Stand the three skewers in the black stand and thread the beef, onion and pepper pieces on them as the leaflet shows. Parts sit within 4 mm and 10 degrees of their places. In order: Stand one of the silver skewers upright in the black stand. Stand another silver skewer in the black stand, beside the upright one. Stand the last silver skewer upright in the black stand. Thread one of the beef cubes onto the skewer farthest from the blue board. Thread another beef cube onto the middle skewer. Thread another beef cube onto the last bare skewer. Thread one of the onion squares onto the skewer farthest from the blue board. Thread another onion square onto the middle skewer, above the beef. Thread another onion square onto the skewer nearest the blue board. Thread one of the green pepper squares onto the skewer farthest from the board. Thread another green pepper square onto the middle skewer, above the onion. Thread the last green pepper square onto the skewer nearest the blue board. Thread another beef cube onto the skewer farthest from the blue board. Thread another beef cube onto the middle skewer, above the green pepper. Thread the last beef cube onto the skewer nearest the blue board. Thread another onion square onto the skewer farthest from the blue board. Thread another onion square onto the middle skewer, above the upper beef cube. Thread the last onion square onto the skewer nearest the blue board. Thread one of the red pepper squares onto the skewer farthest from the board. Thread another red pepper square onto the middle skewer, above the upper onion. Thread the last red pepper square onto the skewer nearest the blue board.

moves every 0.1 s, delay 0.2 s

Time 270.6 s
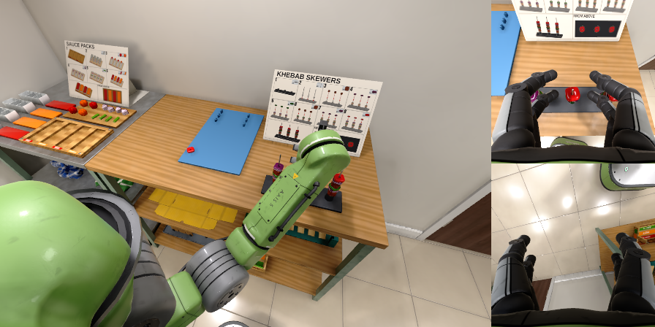C546 R635684251499600500413499549126t518426647i518574647m482574647r482426647e564632223 L548610361523570568595500468049t518532647i518468647m482467647r482533647e483611281 E529546

L443494513499492500500
L443504521500491500500
L445511526500490501500
L446514527500489501500
L448516528500489501500
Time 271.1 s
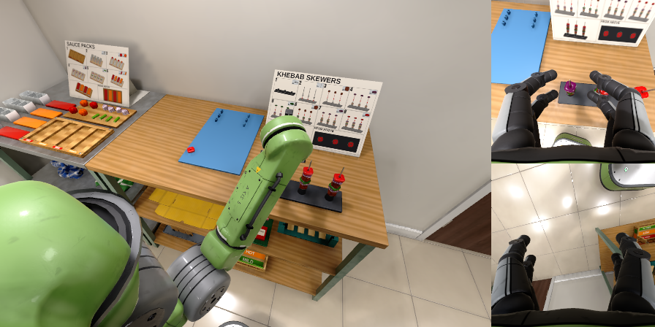C546 R635683251499600500413499549126t518426647i518574647m482574647r482426647e564632224 L521607367514571569598500480049t518533647i518468647m482467647r482533647e474613280 E529546

L449518528500489500500
L450519530500489500500
L451520531501489500500
L452520531501489501500
L452521531501489501500
